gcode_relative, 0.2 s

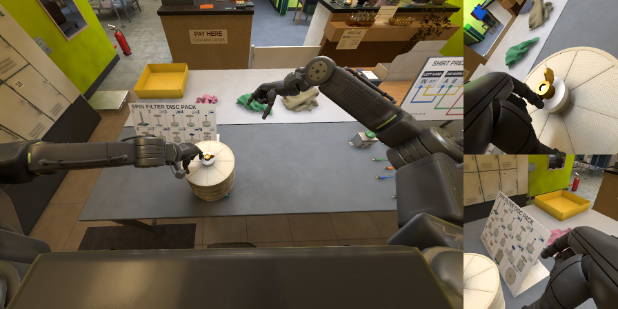R 546 -92 391, -31 49 -82, 84 54 0, 50, tips 12 -3 104, 13 82 106, 5 37 62, -8 34 55, -18 33 50. L 411 130 260, -1 -1 -100, -85 53 0, 40, tips 13 -2 105, 15 -71 106, 5 -36 62, -8 -34 55, -18 -33 50. Base. Head -1 56. Camera 124 -1 742, 56 -1 -83, -2 -100 0

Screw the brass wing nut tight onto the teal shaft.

T1 G91 G1 X0.3 Y0.3 Z-0.1 A0.0 B0.0 C0.0 S50.6
T2 G91 G1 X12.3 Y-12.0 Z0.2 A0.0 B0.0 C0.0 S40.3
T2 M100 (index) -1.4 -0.7 -0.8
